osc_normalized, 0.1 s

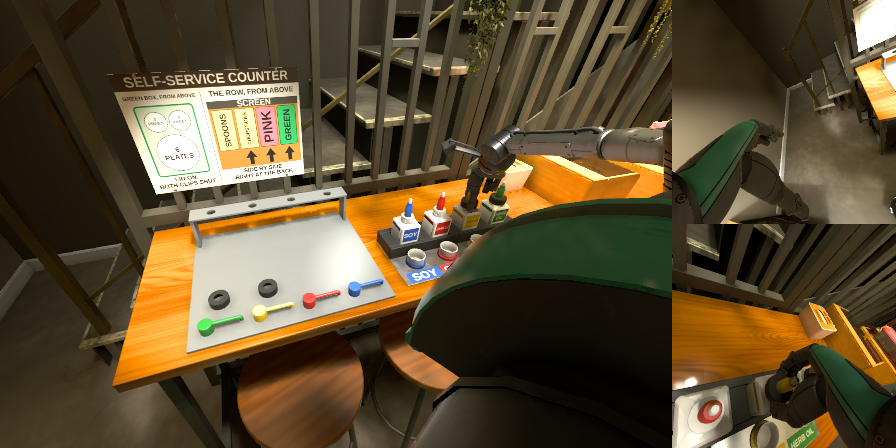R 278 -791 115, 0 0 -100, 36 -93 0, 34, tips 14 20 124, 24 70 125, 6 69 125, -10 40 62, -21 40 55. L 326 375 537, 0 0 -100, -100 0 0, 96, tips 15 12 123, 21 -106 124, 4 -106 125, -13 -107 122, -28 -104 102. Base. Head -45 36. Camera 67 -62 525, 57 -57 -59, -71 -71 1

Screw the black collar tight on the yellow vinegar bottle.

[0.001, -0.009, -0.005, -0.007, -0.008, -0.322, 0.60, 0.000, 0.000, 0.000, 0.000, 0.000, 0.000, 0.000, 0.000, 0.000, 0.000, -0.001, -0.011, 0.005, 0.007, -0.010, 0.000, 0.000, 0.000, 0.000, 0.000, 0.000, -1.00, 0.000, 0.000, 0.000, 0.000, 0.000, 0.000, 0.000, 0.000, 0.000, 0.000, 0.000, 0.000, 0.000, 0.000, 0.000, 0.000, 0.000, 0.000, 0.000, 0.000]
